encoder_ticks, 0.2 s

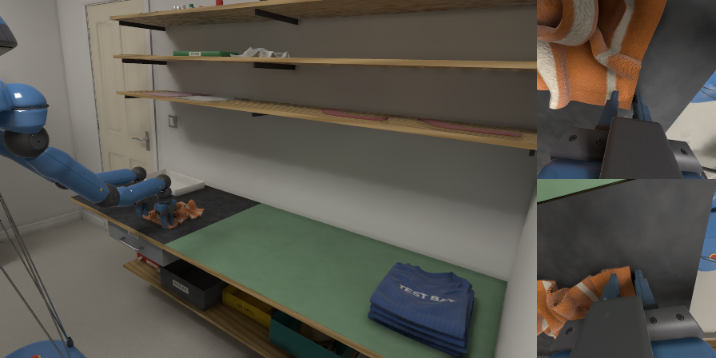R joints -12 38 53 -1 -87 101, 655 -97 17, 7 0 -100, -100 -1 -7, 29. L joints -12 38 53 -1 -89 -70, 646 97 15, 4 0 -100, -99 -14 -4, 28. Torso joints 667. Base. Camera -310 -1417 758, 77 57 -30, 61 -79 4
1912,2484,2649,2038,1056,3200,29,1911,2482,2651,2042,1033,1253,28,667,0,0,2048

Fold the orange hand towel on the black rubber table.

1910,2484,2642,2033,1068,3203,26,1911,2485,2639,2040,1044,1253,28,667,0,0,2048
